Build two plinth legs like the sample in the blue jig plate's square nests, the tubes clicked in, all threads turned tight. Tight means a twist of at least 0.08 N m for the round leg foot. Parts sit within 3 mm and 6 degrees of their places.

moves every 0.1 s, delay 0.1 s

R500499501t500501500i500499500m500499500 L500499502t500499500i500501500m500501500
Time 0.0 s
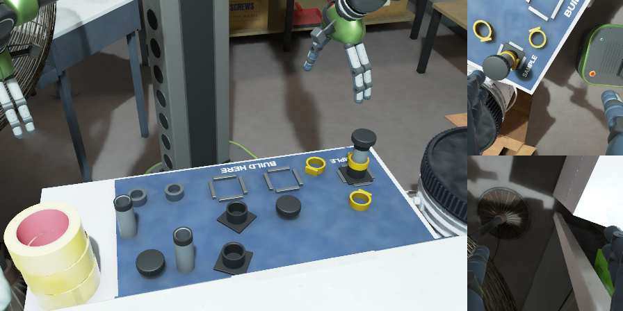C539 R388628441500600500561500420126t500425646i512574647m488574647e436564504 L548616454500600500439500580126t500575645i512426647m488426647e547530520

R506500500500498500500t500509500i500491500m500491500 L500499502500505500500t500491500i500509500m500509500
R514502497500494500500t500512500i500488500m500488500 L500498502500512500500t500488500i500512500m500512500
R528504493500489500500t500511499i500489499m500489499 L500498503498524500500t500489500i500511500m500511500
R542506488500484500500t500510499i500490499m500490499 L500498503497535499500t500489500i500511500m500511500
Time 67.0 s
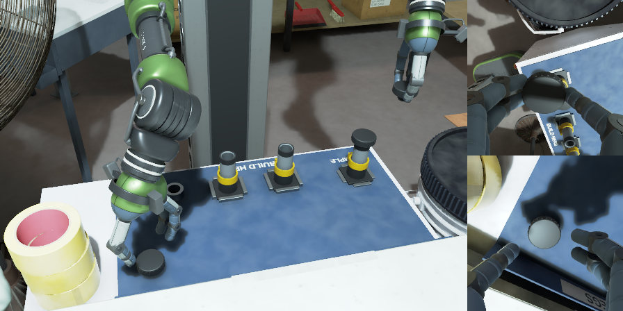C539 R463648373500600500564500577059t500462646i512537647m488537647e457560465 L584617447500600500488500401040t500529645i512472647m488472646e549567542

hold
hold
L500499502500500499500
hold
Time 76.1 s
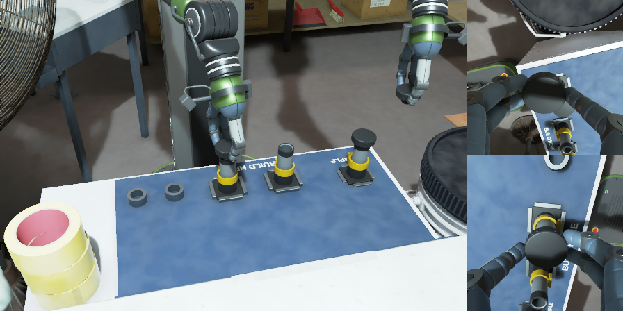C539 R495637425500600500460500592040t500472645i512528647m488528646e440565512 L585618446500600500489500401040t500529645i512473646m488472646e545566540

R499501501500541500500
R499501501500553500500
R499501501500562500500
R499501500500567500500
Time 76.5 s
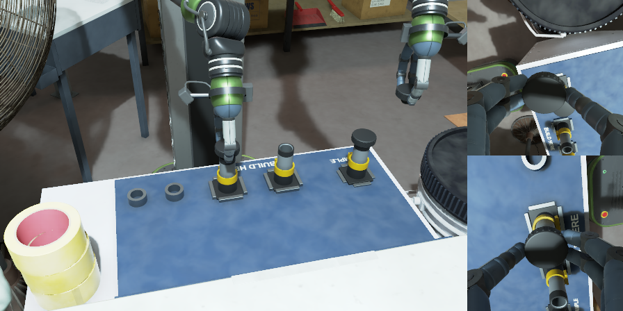C539 R495637425500600501516499599040t500471645i512528646m488528646e445564509 L585618446500600500489500401040t500529645i512473646m488472646e545566540

R499500500500569500500
R499500500500569501500
R499500501500569501500
R499500501500569501500
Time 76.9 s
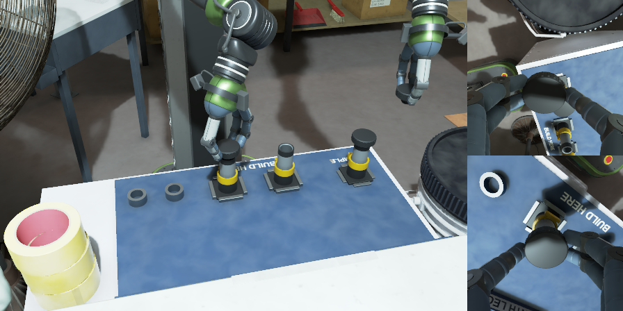C539 R495637425501600500576499566040t500471645i512528646m488528646e454559499 L585618446500600500489500401040t500529645i512473646m488472646e545566540

R499500501500569501500
R499500501501568501500
R499500501501568500500
R499500501501569500500
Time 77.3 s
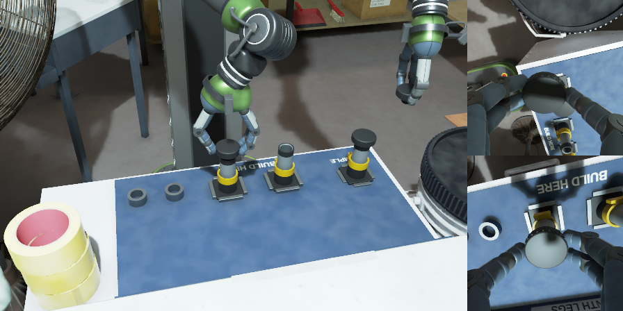C539 R495637425501600499600499492040t500471645i512528646m488528646e462551487 L585618446500600500489500401040t500529645i512473646m488472646e545566540

R498500501501569500500
R499500501501569500500
R499500501501569499500
R499501501501569499500
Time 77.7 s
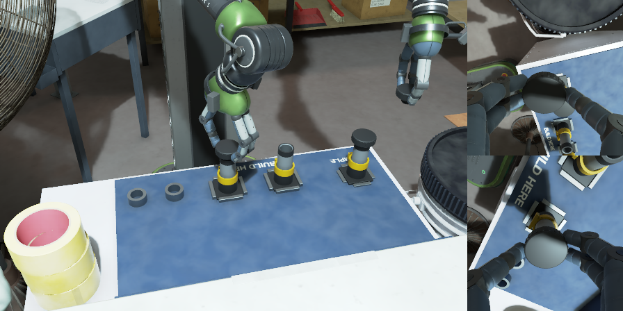C539 R495637425500600499564499423040t500471645i512528646m488528646e462546478 L585618446500600500489500401040t500529645i512473646m488472646e544566540

R499500501501569499500
R499500501501569499500
R499501502501569499500
R499501501500569498500 Li500508499m500509498
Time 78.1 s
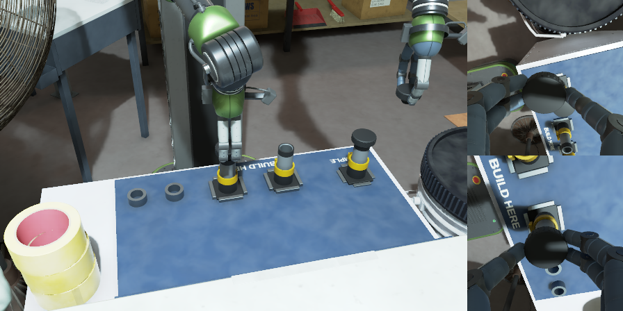C539 R495637425499600499489499401040t500471645i512528646m488528646e455550480 L585618446500600500489500401040t500529645i512473646m488472646e544566540

R499500501500569498500
R499500501500569498500
R499500501500569499500
R499501501500569499500
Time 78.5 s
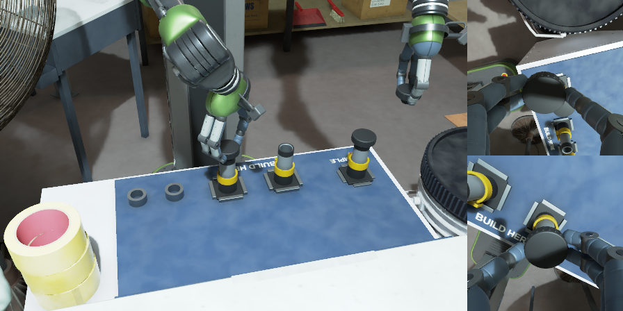C539 R495637425499600500415499447040t500471645i512528646m488528646e446558492 L585618446500600500489500401040t500529645i512472647m488472646e544566540

R499501501499569499500
R499501501499569499500
R499501501499567499500
R499501501499565499500
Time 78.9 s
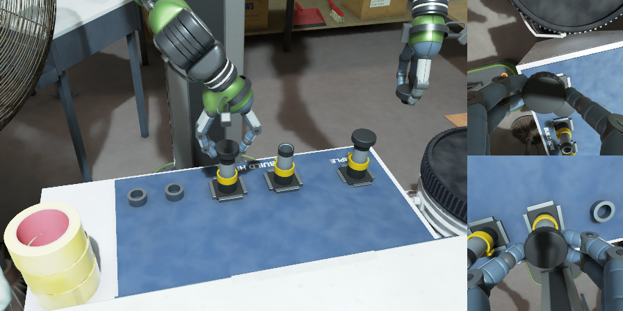C539 R495637425499600501401499514040t500471645i512528646m488528646e441563505 L585618446500600500489500401040t500529645i512472647m488472646e545566540

R500500500499557499500
R500500500498547499500
R500500500498531499500
R500500500
